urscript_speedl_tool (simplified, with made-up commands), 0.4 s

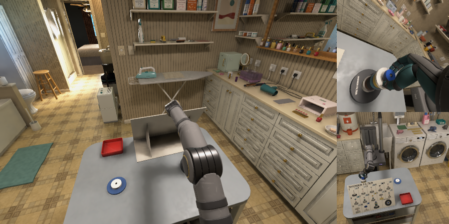R 127 515 552, 0 100 0, 95 0 -33, 34, tips 13 16 105, 18 63 105, 4 63 105. Base. Camera 1537, 0 51 86, 100 0 0

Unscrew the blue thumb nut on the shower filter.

speedl(in_tool([-0.001, 0.000, -0.002, 0.00, 0.00, 0.00]), a=5)
rq_move(188)
set_thumb([0.001, 0.018, 0.000])
set_index([0.000, -0.017, 0.000])
set_middle([0.000, -0.016, 0.000])
set_base([0.000, 0.000, 0.000])
